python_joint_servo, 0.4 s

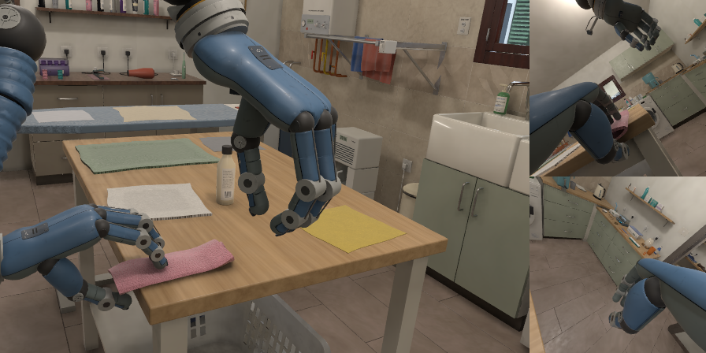R joints 126 35 48 101 81 82 -63, 729 -354 222, 0 0 -100, 54 -84 0, 29, tips 27 47 198, 37 102 200, 7 102 200, -22 102 194. L joints 87 -15 38 104 14 113 -34, 605 -103 1, 75 0 -66, -66 0 -75, 68, tips 26 -28 198, 37 -121 200, 7 -122 200, -22 -123 194. Torso joints 299. Camera 423 -839 448, 48 82 -31, 87 -48 7
right.servo_j([2.192, 0.606, 0.844, 1.755, 1.410, 1.429, -1.100])
right.gripper.move(0.029)
right.move_thumb(0.027, 0.047, 0.198)
right.move_index(0.037, 0.102, 0.200)
right.move_middle(0.007, 0.102, 0.200)
right.move_ring(-0.022, 0.102, 0.194)
left.servo_j([1.524, -0.268, 0.663, 1.822, 0.239, 1.965, -0.587])
left.gripper.move(0.068)
left.move_thumb(0.026, -0.028, 0.198)
left.move_index(0.037, -0.121, 0.200)
left.move_middle(0.007, -0.122, 0.200)
left.move_ring(-0.022, -0.123, 0.194)
torso.move(0.299)

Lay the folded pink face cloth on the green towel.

right.move_thumb(0.026, 0.048, 0.199)
right.move_middle(0.007, 0.102, 0.199)
left.servo_j([1.528, -0.266, 0.664, 1.830, 0.238, 1.965, -0.583])
left.gripper.move(0.067)
left.move_thumb(0.027, -0.028, 0.198)
left.move_index(0.037, -0.122, 0.200)
left.move_middle(0.007, -0.121, 0.200)
left.move_ring(-0.022, -0.122, 0.194)
